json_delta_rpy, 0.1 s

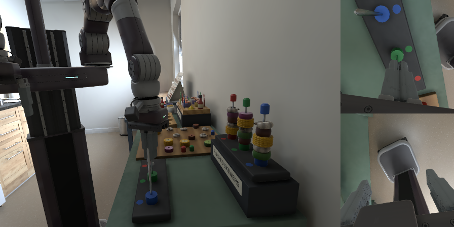R 309 -115 230, 0 0 -100, -26 -97 0, 94. L 510 186 102, -1 0 -100, -87 -50 1, 4. Base. Camera 921 -23 317, -81 55 -23, 57 82 -4

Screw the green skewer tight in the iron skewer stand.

{"left": {"position": {"x": 0.3, "y": 0.3, "z": 0.3}, "rotation": {"roll": 0.0, "pitch": -0.1, "yaw": -11.7}, "grip": 0.01}}
